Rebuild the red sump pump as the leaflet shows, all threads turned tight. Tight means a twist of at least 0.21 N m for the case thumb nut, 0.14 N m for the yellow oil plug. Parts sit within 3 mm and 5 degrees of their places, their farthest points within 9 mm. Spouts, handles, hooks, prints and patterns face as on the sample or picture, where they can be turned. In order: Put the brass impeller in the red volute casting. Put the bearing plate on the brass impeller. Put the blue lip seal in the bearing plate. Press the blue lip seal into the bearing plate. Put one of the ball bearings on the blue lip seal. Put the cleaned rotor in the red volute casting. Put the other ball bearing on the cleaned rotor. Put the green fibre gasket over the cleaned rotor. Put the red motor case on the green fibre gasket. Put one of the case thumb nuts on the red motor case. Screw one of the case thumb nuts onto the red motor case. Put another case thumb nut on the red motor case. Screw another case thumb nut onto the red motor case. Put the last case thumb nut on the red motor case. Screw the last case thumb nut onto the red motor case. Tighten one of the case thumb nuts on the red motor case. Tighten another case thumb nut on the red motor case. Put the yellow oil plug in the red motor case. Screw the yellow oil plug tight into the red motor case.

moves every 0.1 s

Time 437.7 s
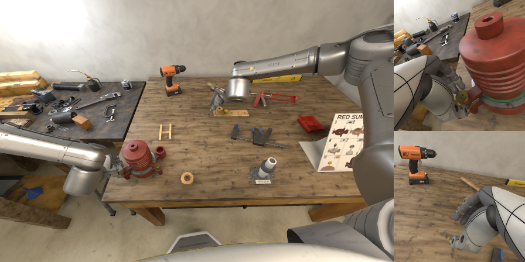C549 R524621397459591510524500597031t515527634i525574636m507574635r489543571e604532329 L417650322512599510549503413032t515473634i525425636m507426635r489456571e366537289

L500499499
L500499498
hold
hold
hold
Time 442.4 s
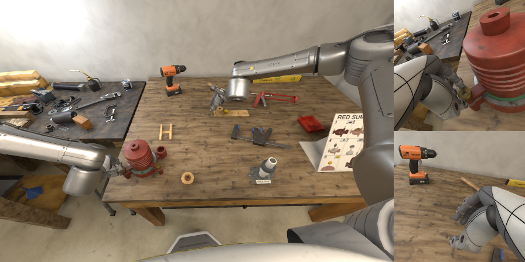C549 R525621397459591510524500597031t515527634i525574636m507574635r489543571e605532329 L417651322512599510549502413004t517463632i525429637m505456625r489453560e367537288

Lt506458476
Lt506458476
Lt506458476
Lt506458476i494537482
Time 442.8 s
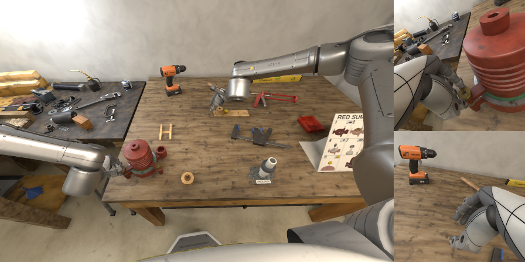C549 R525621397459591510524500597031t515527634i525574636m507574635r489543571e605532329 L417651322512599510549503413004t517463632i525429637m505456625r489453560e366537288

Lt504467485i496529488
Lt501488496i498510497m500500499
Lt500501500i499500500m500499500
Li500499500
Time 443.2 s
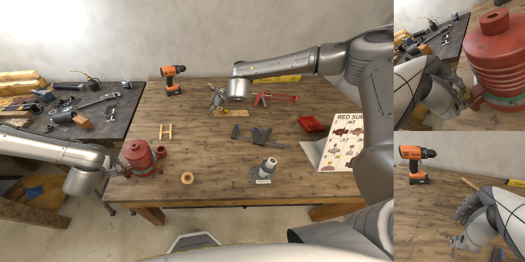C549 R524621397459591510524500597031t515527634i525574636m507574635r489543571e605532329 L417651322512599510549503413006t516464632i525428637m505456625r489453560e366537288

Lm500499501
Lt500500499i500500499m500498501
Lt500501499i499498499m500495501
Lt499505500i499496499m500484505r500502503
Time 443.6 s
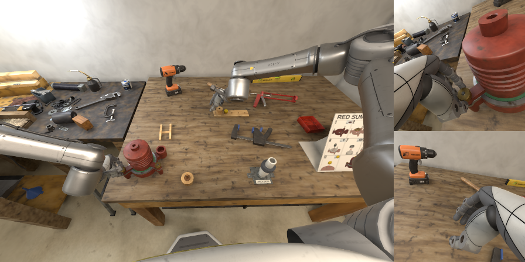C549 R524621397459591510524500597031t515527634i525574636m507574635r489543571e604532329 L417650322513599510549503413009t516466632i525426637m505456624r489453560e366537288

Lt498509501i500495498m500470509r500503507
Lt499508502i501499499m501463512r500503507
Lt499503502i501502500m502461512r500502507
L502501502i500503500m503466509r500501505
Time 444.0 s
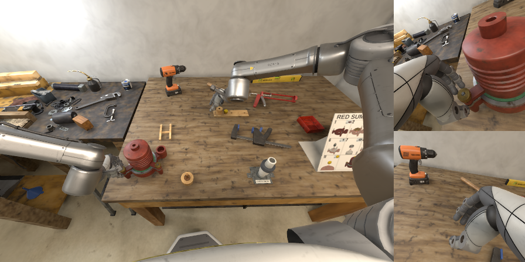C549 R524621397459591510524500597031t515527634i525574636m507574635r489543571e604532330 L417650323513599510549503413033t515474633i526423635m506428633r489456567e366537289

Lm501498501e504497505
Lt500499500m500512499
Lm499516499
hold
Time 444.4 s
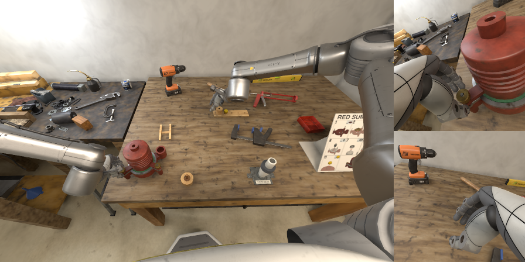C549 R524621397459591510524500597031t515527634i525574636m507574635r489543571e604532329 L417650322513599510549503413033t515473634i525425635m507422636r489457571e366536288

hold
L501500502497480498500
L502500503495459496500
L503499502494452496500
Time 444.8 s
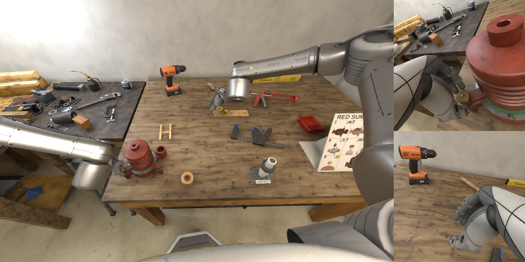C549 R524621397459591510524500597031t515527634i525574636m507574635r489543571e604532329 L417650323513599510565499424032t515473634i525425635m507426636r489457571e369540293

L502499500494451496500e514515518
L501499498494451495500
L501499498494455495500
L501500498496472497500
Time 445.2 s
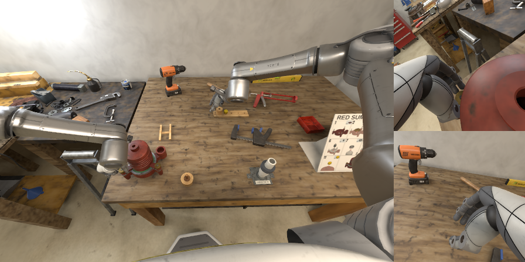C549 R524622397459591510524500597031t515527634i525574636m507574635r489543571e604532329 L417651323512599510599488496032t515473634i525425635m507426636r489457571e373547297

L501500499498490499500
hold
hold
L500499499t500499500i500501500m500503500
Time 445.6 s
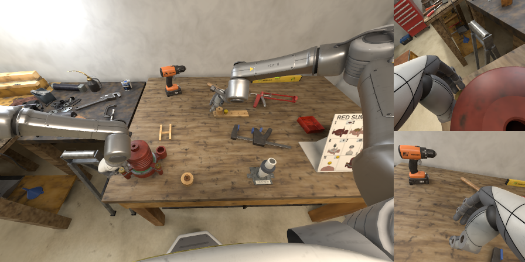C549 R524622397459591510524500597031t515527634i525574636m507574635r489543571e604532329 L418651323512599510599487505031t515473634i525425635m507426636r489457571e374548298

Lt501496500i500505500m500506500
hold
Lt501495500i500505500m500506499
Lt500501500i500505500m500506500
Li500505500m500501500
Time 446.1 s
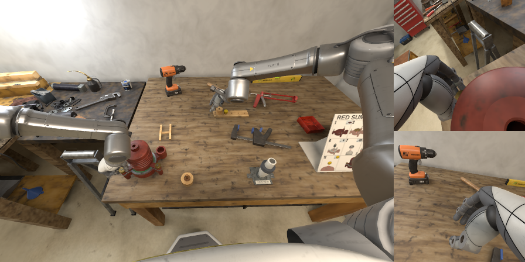C549 R524622397459591510524500597031t515527634i525574636m507574635r489543571e604532329 L418651323512599510599487505023t515471635i525431636m507432636r489457571e374548298

Lt501489497i500504498m500505497
Lt504467488i498513495m499514492r500499498
Lt507452477i497521491m499522488r500500497
Lt505460483i497517494m499518492r500500497
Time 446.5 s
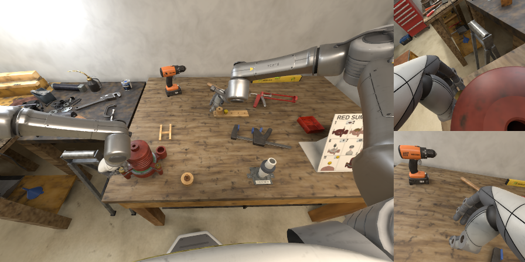C549 R524622397459591510524500597031t515527634i525574636m507574635r489543571e604532329 L418651323512599510599487504019t515468634i526433635m507433635r489456569e374548298

Lt505458480i496519492m498520490r500500497
Lt506454476i495521491m496522489r500500497
L500499499501501500500t507452474i496523490m498523488r500500497
L500499499502510501500t507450471i497525489m499524487r500499497
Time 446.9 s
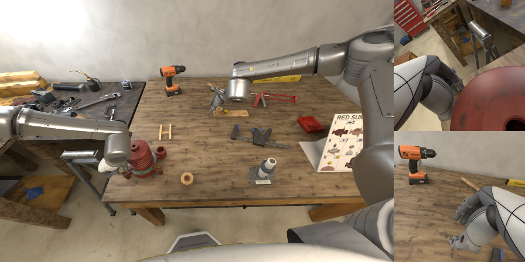C549 R524622397459591510524500597031t515527634i525574636m507574635r489543571e604532329 L418651323512599510599488504019t516468634i524432635m507433635r489457566e374548298

L499499499502519502500t507450472r500499497
L499499499503523502500t506456477i498522491m499521489r500499497
L499499498503524502500t505459480i498520492m500519491r500499497
L499499498503525502500t506455476i498522490m502521489e498490497
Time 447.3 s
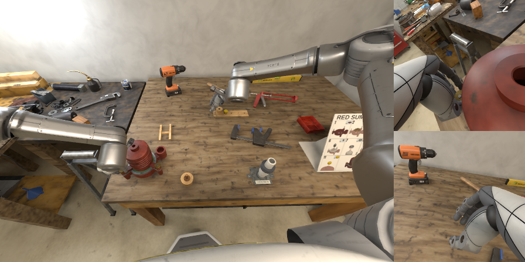C549 R524622397459591510524500597031t515527634i525574636m507574635r489543571e603532329 L418651323512599510595491472016t516467633i526433635m501436634r489455562e372545297

L498499498503524503500t506452472i496525489m504521488r500499499
L498498499503524503500t506452472m501523487r500498499
L499499499503525502500t506451472i494523490m496525487
L499499499504525502500t506451472
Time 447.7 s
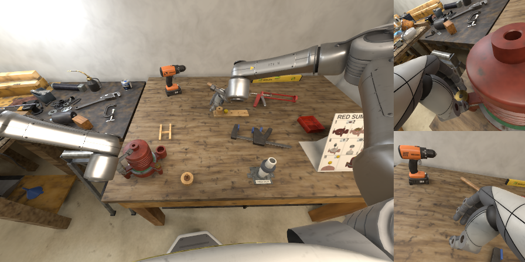C549 R524621397459591510524500597031t515527634i525574636m507574635r489543571e604532329 L418650323512599509579496439018t516467633i525433635m508433635r489453560e370541294

L499499499504524502500t506452473i496525489
L498499498503524503500t506452473i499526488
L498499498503523503500t506452473i499527488
L498499499502514501500t506453473i496526488
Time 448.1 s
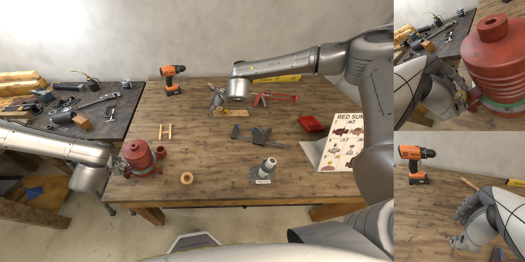C549 R524621397459591510524500597031t515527634i525574636m507574635r489543571e604532329 L418650323512599510552502415014t516465633i532438633m505433635r489453560e367538290

Lt506453473i490517492m500526485
Lt506453473m500527485
Lt506454473i490518491
Lt504463482i494516493m500521489
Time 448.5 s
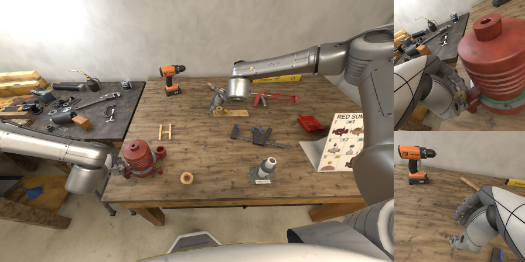C549 R524621397459591510524500597031t515527634i525574636m507574635r489543571e603532329 L418650323512599509549502413016t516466633i527435634m506432635r489453560e366537289

Lt501486496i500507498m500508497
Lt500499500i503503499m500499500
Lt500500499i502502499m500499500
Lt500499499i501501499m500498500
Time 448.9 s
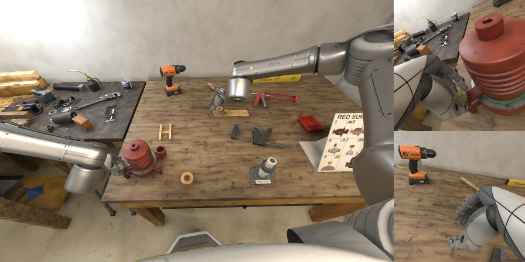C549 R524621397459591510524500597031t515527634i525574636m507574635r489543571e604532329 L418650323512599510549502413020t515468634i529433635m505432635r489453560e366537289

Lt500499499
Lt500500499i501499499m500497500
Lt499504500i499494500m500494500r500502503
Li498493501m501495500r500503507
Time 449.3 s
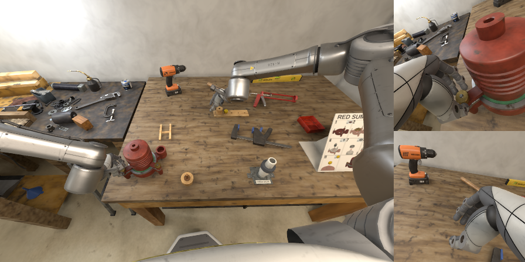C549 R524621397459591510524500597031t515527634i525574636m507574635r489543571e604532329 L417650323512599510549502413027t515471633i530430634m505427635r489454561e366537288

Lt499504501i497494501m501498500r500503507
Lt500501501i497498501m501500500r500502507
Lr500501505
Li498500500
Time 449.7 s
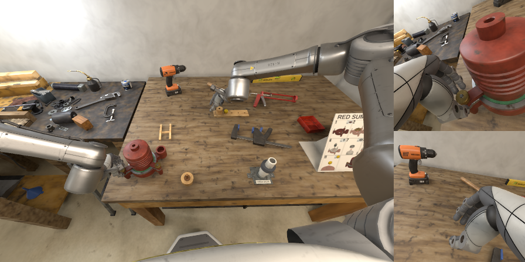C549 R524621397459591510524500597031t515527634i525574636m507574635r489543571e604532329 L417650323512599510549502413032t515474634i527426635m507426635r489457570e366537288

Lt500499500i499500500
hold
L501499499500497500500
L501499499498480498500e509506513
L500500499495461496500
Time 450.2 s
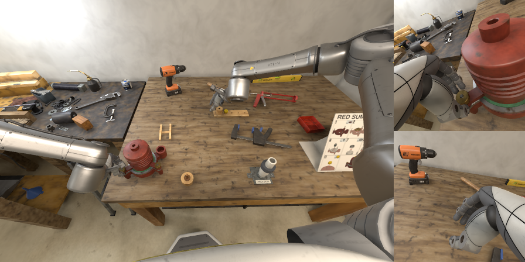C549 R524621397459591510524500597031t515527634i525574636m507574635r489543571e604532329 L418650323512599510554502416031t515473634i526426635m507426635r489457571e368538291

L501500499494453496500
L501499499494452496500e515517518
L501500499494451495500
L501499499494455495500
